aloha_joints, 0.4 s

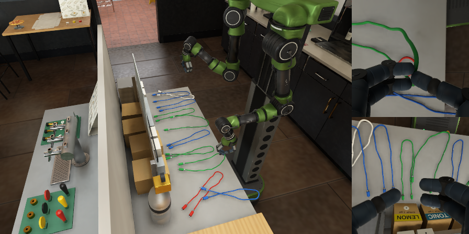R joints 38 -10 135 -18 -99 -145, 309 -417 351, 0 18 -98, -19 97 18, 23, tips 0 -21 129, 12 20 130, -12 20 131. L joints -1 -25 109 -8 -112 -12, 269 230 135, 19 -1 -98, -95 23 -19, 0, tips 0 10 128, 12 -4 130, -12 -5 130. Torso joints 816. Base. Camera 761 1021 1229, -18 -73 -66, -97 26 -2
[-0.024, -0.433, 1.897, -0.144, -1.952, -0.218, 0.00, 0.000, 0.010, 0.128, 0.012, -0.004, 0.130, -0.012, -0.005, 0.130, 0.664, -0.183, 2.352, -0.313, -1.736, -2.531, 0.18, 0.000, -0.021, 0.129, 0.012, 0.020, 0.130, -0.012, 0.020, 0.131, 0.816, 0.000, 0.000, 0.000]

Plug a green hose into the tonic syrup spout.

[0.020, -0.337, 1.517, -0.158, -1.856, -0.219, 0.00, 0.000, 0.003, 0.124, 0.012, 0.001, 0.127, -0.012, 0.000, 0.127, 0.665, -0.184, 2.352, -0.313, -1.736, -2.531, 0.18, 0.000, -0.021, 0.129, 0.012, 0.020, 0.130, -0.012, 0.020, 0.131, 0.816, 0.000, 0.000, 0.000]
